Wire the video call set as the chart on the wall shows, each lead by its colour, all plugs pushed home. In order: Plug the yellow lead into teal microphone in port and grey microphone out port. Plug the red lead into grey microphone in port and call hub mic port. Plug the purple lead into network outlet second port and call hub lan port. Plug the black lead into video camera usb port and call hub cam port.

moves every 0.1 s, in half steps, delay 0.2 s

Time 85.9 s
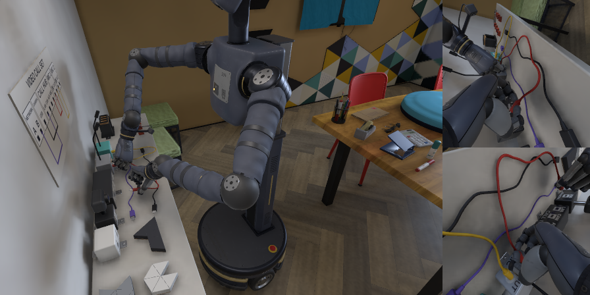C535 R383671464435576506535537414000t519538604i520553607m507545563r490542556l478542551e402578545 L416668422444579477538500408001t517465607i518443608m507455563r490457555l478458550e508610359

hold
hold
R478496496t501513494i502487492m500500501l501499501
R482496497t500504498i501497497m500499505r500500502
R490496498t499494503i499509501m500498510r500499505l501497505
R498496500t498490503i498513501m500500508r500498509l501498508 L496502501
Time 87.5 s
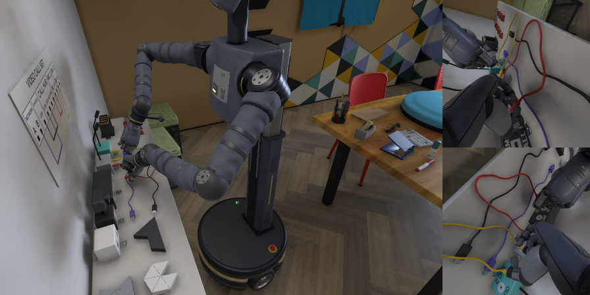C535 R389660488440575527504537407011t517528607i517566608m507544574r490540566l479539559e410576566 L398670444444580478537500407001t517465607i518443608m507455563r490457555l478458550e488617377

R500494520500510500500 L476500500
L487500495t501494497
L495500495
hold
L500498500
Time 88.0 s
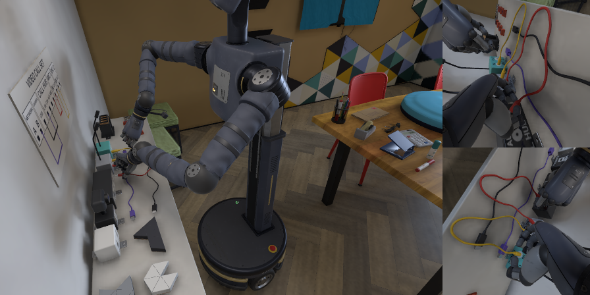C535 R390658494443575533496537407011t517528607i517566608m507544574r490540566l479539559e412575571 L393670446444580478537500407001t518465607i518443608m507455563r490457555l478458550e484616380

hold
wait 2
L500500500501496496500
L500500500503492494500
L500500500503490492500
L500500500503490492500
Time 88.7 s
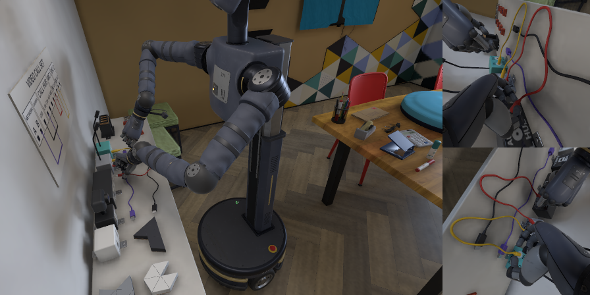C535 R390658494443575533496537407011t517528607i517566608m507544574r490540566l479539559e412575570 L392670446446581477539500408001t518465607i518443608m507455563r490457555l478458550e483616381

hold
hold
hold
L500500500501504494500
L498500500504510489500
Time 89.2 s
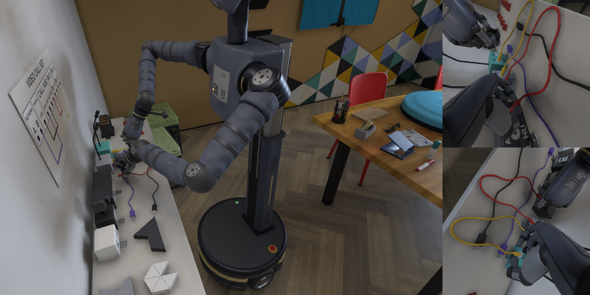C535 R390658494443575533496537407011t517528607i517566608m507544574r490540566l479539559e412575570 L393670446450583476544500410001t518465607i518443608m507455563r490457555l478458550e483617382

L498500500507512485500
L498500500506512487500
L498498500505508493500
R502500500 L500500500503502496500
hold
